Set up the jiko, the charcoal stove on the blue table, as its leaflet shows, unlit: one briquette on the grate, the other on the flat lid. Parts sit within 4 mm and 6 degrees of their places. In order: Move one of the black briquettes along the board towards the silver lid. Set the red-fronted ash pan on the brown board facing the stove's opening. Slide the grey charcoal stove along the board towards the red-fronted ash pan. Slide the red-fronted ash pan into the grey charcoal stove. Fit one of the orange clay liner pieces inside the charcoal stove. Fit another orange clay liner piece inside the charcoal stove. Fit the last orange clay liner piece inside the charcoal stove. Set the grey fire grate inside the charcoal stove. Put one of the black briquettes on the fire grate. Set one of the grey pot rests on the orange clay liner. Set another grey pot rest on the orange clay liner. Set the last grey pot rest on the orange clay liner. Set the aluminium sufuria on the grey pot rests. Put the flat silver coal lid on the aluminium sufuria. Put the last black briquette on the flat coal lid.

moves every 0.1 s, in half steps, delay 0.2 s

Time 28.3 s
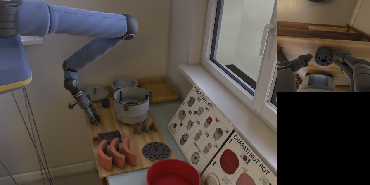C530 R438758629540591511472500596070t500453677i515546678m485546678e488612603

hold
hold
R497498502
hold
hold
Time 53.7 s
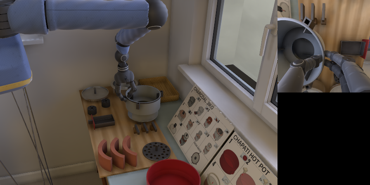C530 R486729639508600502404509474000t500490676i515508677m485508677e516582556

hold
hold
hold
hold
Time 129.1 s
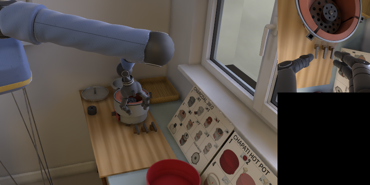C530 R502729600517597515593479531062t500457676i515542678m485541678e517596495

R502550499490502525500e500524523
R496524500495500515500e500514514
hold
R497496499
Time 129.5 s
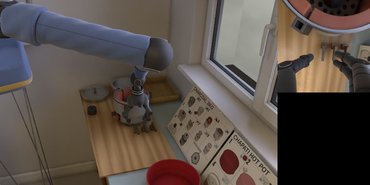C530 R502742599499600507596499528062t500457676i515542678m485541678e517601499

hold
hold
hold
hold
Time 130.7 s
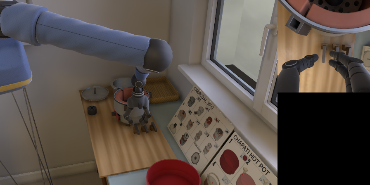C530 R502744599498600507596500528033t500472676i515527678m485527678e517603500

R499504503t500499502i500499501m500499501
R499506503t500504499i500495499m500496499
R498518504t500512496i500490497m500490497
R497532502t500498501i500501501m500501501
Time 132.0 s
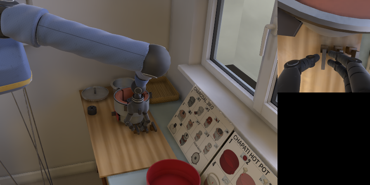C530 R502753600498600507596500528024t500476676i515523678m485523678e516609503

Rt500505500i500495500m500495500
Rt500505500i500495500m500495500
Rt500505500i500495500m500495500
Rt500499500i500499500m500498500
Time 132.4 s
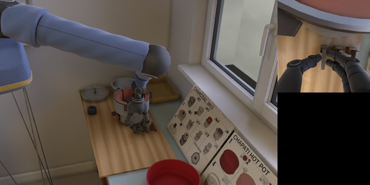C530 R502753600498600507596500528012t500482677i515517678m485516678e516609503

Rt500509496i500493497m500493497
Rt500518491i500486494m500486494
Rt500526487i500481491m500481491
R497492499t500524488e502494503
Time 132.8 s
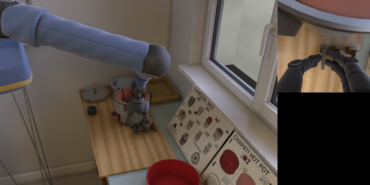C530 R502753600498600507596500528008t500484676i515515678m485514678e516609503

R497474499m500481491e503484498
R498452501e505474492
R498424501e507458484
R497400502500496500500e507448481
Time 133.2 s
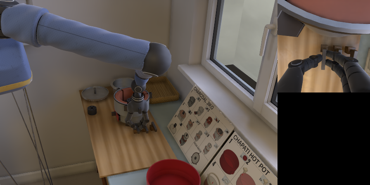C530 R502749600498600507596500528006t500486676i515514678m485514678e516606502

R495380503500490500500e507438481
R494374506500480500500e507432484
R493376511500462500500e507428496
R487384517500444500500e506430510
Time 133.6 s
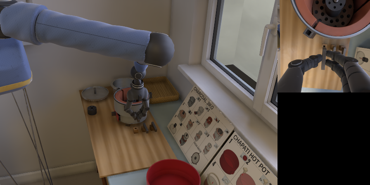C530 R502729600498600508594499533006t500486676i515514678m485514678e517596499

R485410521500432500500e506442517
R484436524500424500500
R482464523499420498500
R482480523499422498500
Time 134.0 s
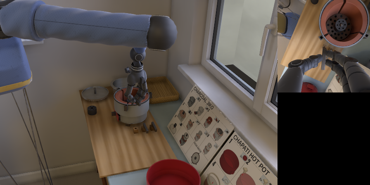C530 R499707604495600507567498574006t500486676i515514678m485514678e519580500

R483492522501422497500e505482537
R483496522502422499500e505478537
R483498522501422497500
R481500522501422497500
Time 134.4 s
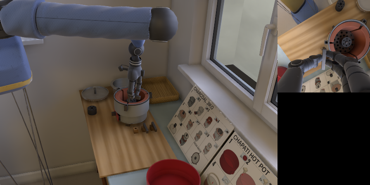C530 R497705608494600504523497597006t500486676i515514678m485514678e520577506

R483496522501422497500
R482498521501422497500e501486539
R482500521502424496500e499484543
R482500521501424494500e499486540
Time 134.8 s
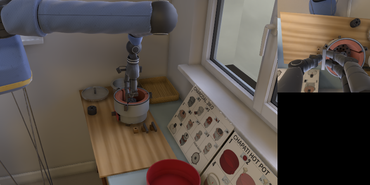C530 R493706613494600501460496591006t500486676i515514678m485514678e520573517

R483498522501426494500e499484540
R481504519500428496500e500486538
R484504520502432496500e498488534
R485510514501438497500
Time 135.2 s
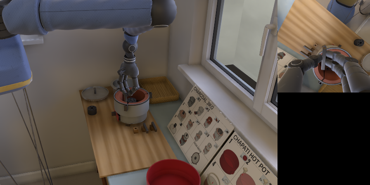C530 R490706617497600500418498557006t500486676i515514678m485514678e520569527

R488516510501456497500
R493518507501476497500
R495512503501490497500
R496502500
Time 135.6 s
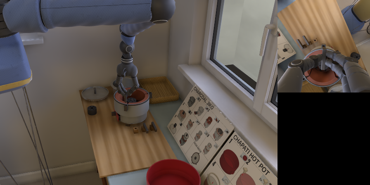C530 R488710619499600500404499528006t500486676i515514678m485514678e520568531

hold
hold
R498496501500500500500
hold
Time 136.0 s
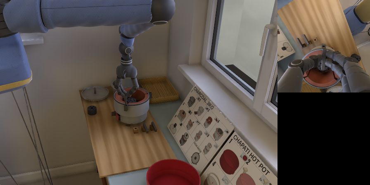C530 R488711620500600500403500525006t500486676i515514678m485514678e520569533

hold
hold
R497500499499498503500
R498504501
R498506501499498503500
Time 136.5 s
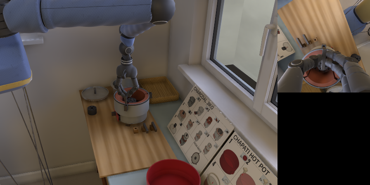C530 R488711620500600500403500525006t500486676i515514678m485514678e520570532

R498504501
R497504499
R497504499
R496506500
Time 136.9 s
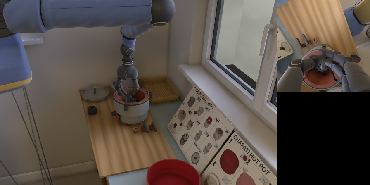C530 R488713620498600500403498523006t500486676i515514678m485514678e520571532

R497506502
hold
hold
hold
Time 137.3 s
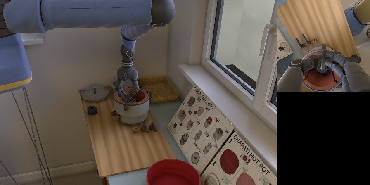C530 R488715619498600499403498524006t500486676i515514677m485514678e520572533

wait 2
R497502499502500499500
R496506498503500498500
R496512498
R497514499
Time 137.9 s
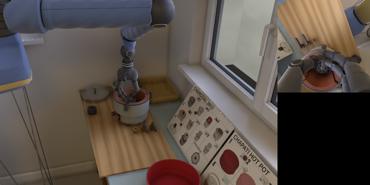C530 R488715619498600500403498524006t500486676i515514677m485514678e520572532

R498514501
R497512502
R496508500
R496504500
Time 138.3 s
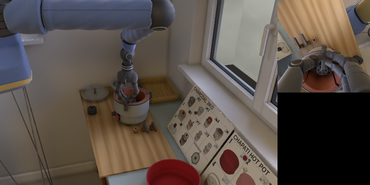C530 R488719619499600501403498524006t500486676i515514677m485514678e520575532

hold
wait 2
Rt500512495i500490496m500490496
R497496502t500501500i500499500m500499500
Rt500499500i500501500m500501500
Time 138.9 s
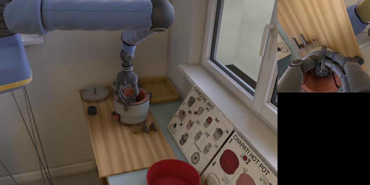C530 R488720619499600501403498524006t500486676i515514677m485514678e520576532

Rt500498500i500503500m500502500
R497494502t500497499i500504499m500503499
R496488500t500494500i500506500m500507500
R497472499t500494500m500506500
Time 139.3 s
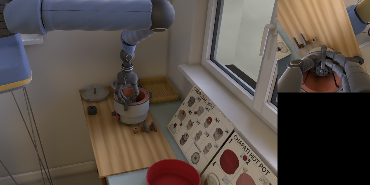C530 R488720619499600501403498524011t500483676i515517678m485516678e520576532

R499456498501504497500e500470488
R506448494505524492500e503468467
R513452487513548487500e502482447
R521468484525566480500e503504425
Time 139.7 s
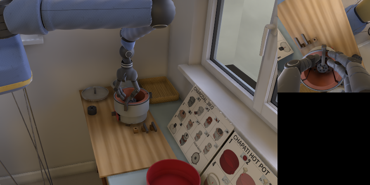C530 R488713619501600503405500530023t500477676i515522678m485522678e520571529

R519494478533574474500e501532422
R522502479539578476500e500542425
R522510482539576483500e497546436
R523510483533576496500e497540446
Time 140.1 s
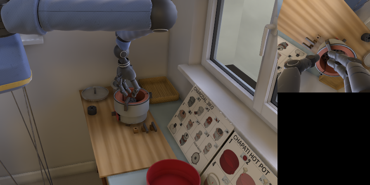C530 R493709616519597517427502569023t500476676i515522678m485522678e520572518

R525510484528576506500e495536454
R524512482525574513500e494536452
R524512482524572516500e492532453
R524512482524572516500e495528454
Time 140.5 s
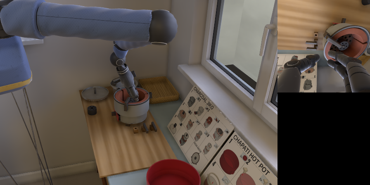C530 R499711612531592523475484596023t500476676i515522678m485522678e520580508

R526512481524574516500e493526459
R523514481524572516500e493528455
R524514482524572516500e491530456
R523522483524570516500e490530461
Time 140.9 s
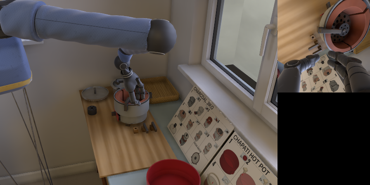C530 R505714608532592522530468590023t500476676i515522678m485522678e519586500

R523530483522568517500e488532470
R523546483514568526500
R524560485506564536500
R520576490496550543500
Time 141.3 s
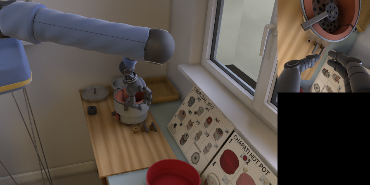C530 R511720604531593521573463557023t500476676i515522678m485522678e517592494

R513582494490534544500e500540538
R507568500488516538500e502530541
R501546502491504527500e501524535
R497520499494500513500
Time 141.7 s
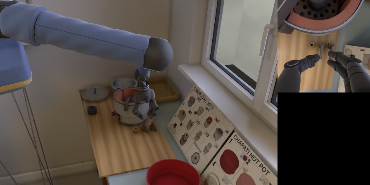C530 R514737602506599510595491529023t500476676i515522678m485522678e517600497

R496504500498500504500
hold
hold
hold
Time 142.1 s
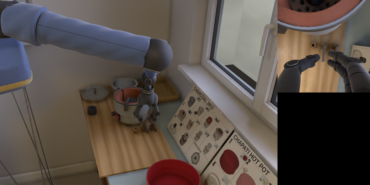C530 R514742602497600506596501529023t500476676i515522678m485522678e517603502

R498498501
hold
R499498498
R499498498
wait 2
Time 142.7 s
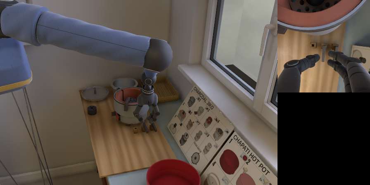C530 R515742602497600506596501529023t500476676i515522678m485522678e517603502

R497510502
R497524502
R497536502502502499500
R497538502
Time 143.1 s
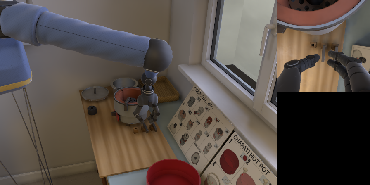C530 R515744602497600506596501529023t500476676i515522678m485522678e516605503

R496536500
R497526502e499514513
R497512502
hold
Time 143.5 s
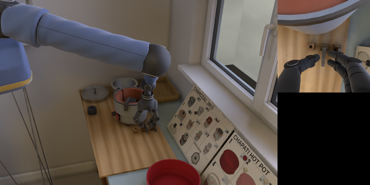C530 R514751603497600507596501528023t500476676i515522678m485522678e516609504

hold
R498498501
hold
Rt500504500i500496500m500495500
hold
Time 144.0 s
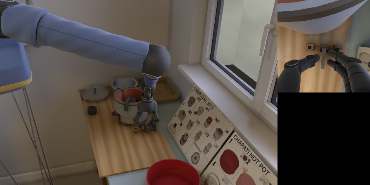C530 R514753603498600507596500528023t500476676i515522678m485522678e516609505

Rt500504500i500495500
Rt500504500i500495500m500495500
Rt500504500i500495500m500495500
Rt500504500i500495500m500495500
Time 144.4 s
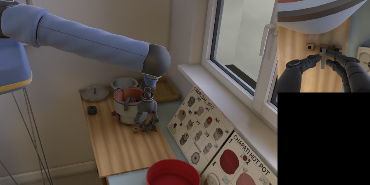C530 R514753603498600507596500528014t500481676i515518678m485517678e516609505

Rt500499500i500495500m500495500
Rt500504498i500497498m500496498
Rt500515493i500490495m500490495
Rt500524488i500484492m500484492
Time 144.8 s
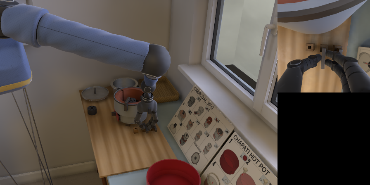C530 R514753603498600507596500528010t500481677i515514678m485513679e516609505

R497486499t500525488i500483492m500483492
R497464499i500482492m500482492
R498438501t500523489
R497410502e508456486
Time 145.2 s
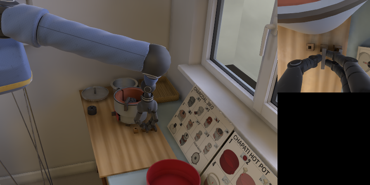C530 R514752603498600507596500528006t500485675i515513677m485513677e516609504

R494392506497498499500e510444489
R490382511497496499500e510440496
R484380520498494501500e509438504
R479380530498492501500e510438515
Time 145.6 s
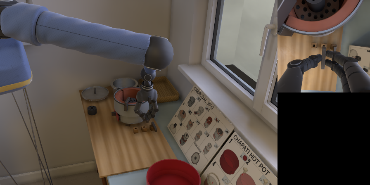C530 R514733603498600507596499529006t500485675i515513677m485513677e517600501

R468392546497488499500
R456406565497484499500
R444434584494478499500
R437462596494474499500e506484612
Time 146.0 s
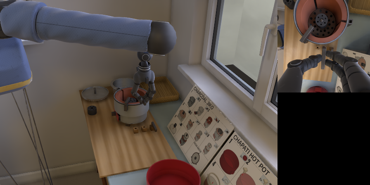C530 R509710611499600507593499536006t500485675i515513677m485513677e519588503

R430482603494474499500e501492622
R429490606496474498500e495494628
R430494603496472498500e489502625
R430496598496472498500e483506619
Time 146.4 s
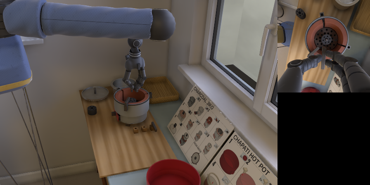C530 R494703633499600503584499554006t500485675i515513677m485513677e520583532

R435504593497476499500e479506610
R441522582497478499500e477514602
R458530562499484498500e480520574
R478532533
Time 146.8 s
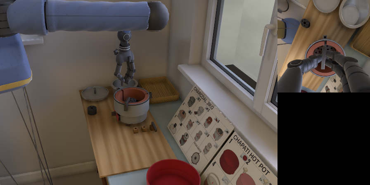C530 R482705651499600500574500567006t500485675i515513677m485513677e517583552

R492526510502496499500
R497512499
R497500499500500500500
hold
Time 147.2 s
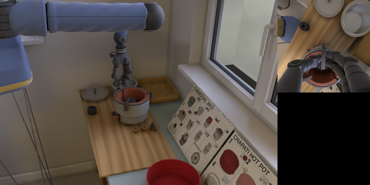C530 R479711657500600500570500572006t500485675i515513677m485513677e513588562

hold
hold
hold
hold
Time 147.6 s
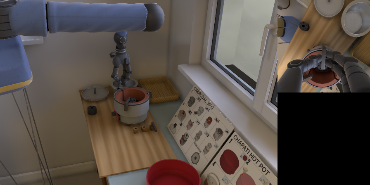C530 R478711657500600500570500571006t500485675i515513677m485513677e513588563

hold
hold
R498500497507500503500
R501502494512498504500
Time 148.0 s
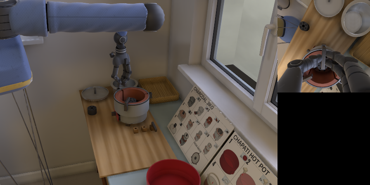C530 R478711657500600500570500571006t500485675i515513677m485513677e513588563

R504502491513498506500
R503500493512500504500
R499502498
R497502502503500501500
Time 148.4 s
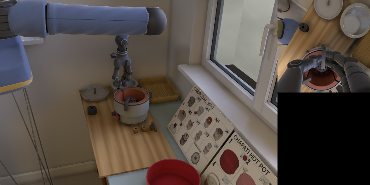C530 R479712656497600507569497572006t500485675i515513677m485513677e515590555

R495504503
R497504499
R497506499
R497506499
